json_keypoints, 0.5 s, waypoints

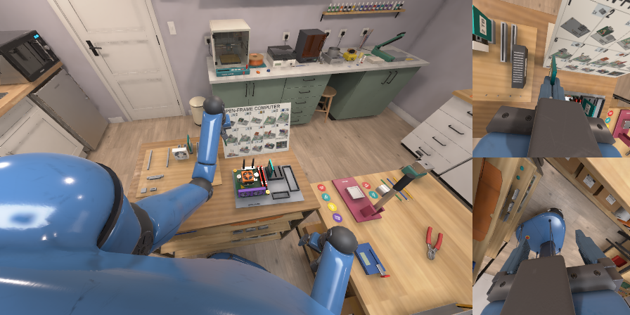R 300 -240 896, 0 0 -100, -26 -97 0, 94. L 631 290 1091, 35 5 -93, 46 -88 12, 6. Base. Head 20 52. Camera 101 26 1644, 58 21 -79, 34 -94 0
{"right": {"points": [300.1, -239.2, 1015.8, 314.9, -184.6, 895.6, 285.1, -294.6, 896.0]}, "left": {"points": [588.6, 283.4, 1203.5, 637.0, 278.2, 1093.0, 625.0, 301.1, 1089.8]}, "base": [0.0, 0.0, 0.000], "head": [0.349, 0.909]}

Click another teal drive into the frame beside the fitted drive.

{"right": {"points": [300.1, -239.1, 1015.8, 314.9, -184.5, 895.6, 285.1, -294.5, 896.0]}, "left": {"points": [597.4, 95.9, 1203.1, 639.8, 78.4, 1091.7, 631.4, 96.1, 1087.5]}, "base": [-0.1, -0.1, 0.000], "head": [0.347, 0.909]}
